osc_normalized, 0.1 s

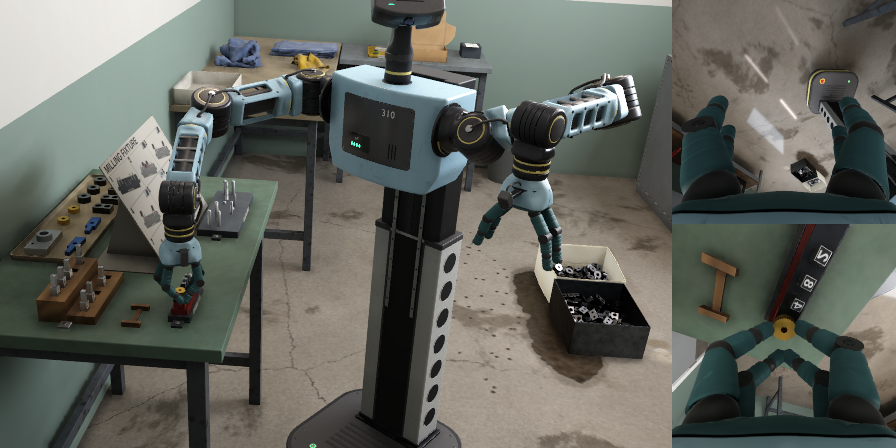R 572 -142 70, 0 0 -100, -88 47 0, 17, tips 18 -16 130, 19 17 130, -19 4 130, -19 -5 130. L 329 473 318, 0 0 -100, 0 -100 0, 112, tips 19 66 131, 19 -66 131, -19 -66 131, -19 66 131. Base. Camera 1428 949 867, -71 -57 -41, -64 76 5

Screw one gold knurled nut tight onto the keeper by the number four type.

[0.005, -0.005, 0.000, 0.000, 0.002, -0.106, 0.96, 0.000, 0.000, 0.000, 0.000, 0.000, 0.000, 0.000, 0.000, 0.000, 0.000, 0.000, 0.000, 0.000, 0.000, 0.000, 0.000, 0.000, 0.000, -1.00, 0.000, 0.000, 0.000, 0.000, 0.000, 0.000, 0.000, 0.000, 0.000, 0.000, 0.000, 0.000, 0.000, 0.000, 0.000]
